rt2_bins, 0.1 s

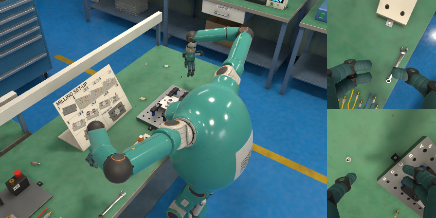R 371 -478 145, 4 1 -100, -72 69 -2, 82, tips 0 -54 146, 12 44 145, -12 46 146. L 278 401 158, 0 0 -100, -95 -30 0, 30, tips 0 24 130, 12 -23 131, -12 -23 131. Base. Camera -456 1009 1311, 42 -62 -66, -82 -57 1

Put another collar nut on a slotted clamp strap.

0 139 118 124 128 128 103 126 128 131 127 128 125 125 128 125 124 128 128 128 128 128 128 194 128 128 128 128 128 128 128 128 128 128 128 128
